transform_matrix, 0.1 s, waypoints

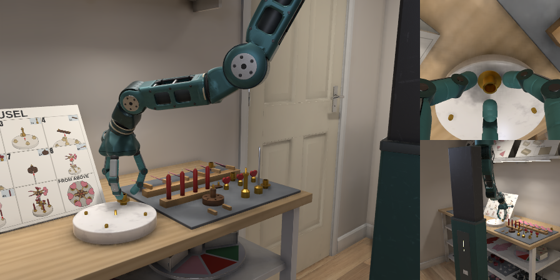R 512 158 866, -5 0 -100, -100 -1 5, 35, tips 0 -26 152, 22 13 152, -22 13 153. Base. Camera -190 739 1162, 59 -79 -18, -80 -60 0
matrix: 0.012 -0.999 -0.049 0.512 -1.000 -0.012 0.001 0.158 -0.001 0.049 -0.999 0.866; gripper: 0.035; thumb: 0.000 -0.026 0.152; index: 0.022 0.013 0.152; middle: -0.022 0.013 0.153
base: 0.000 0.000 0.000

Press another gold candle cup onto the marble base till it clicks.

matrix: 0.014 -0.999 -0.036 0.512 -1.000 -0.014 0.001 0.155 -0.001 0.036 -0.999 0.880; gripper: 0.036
base: 0.000 0.000 0.001
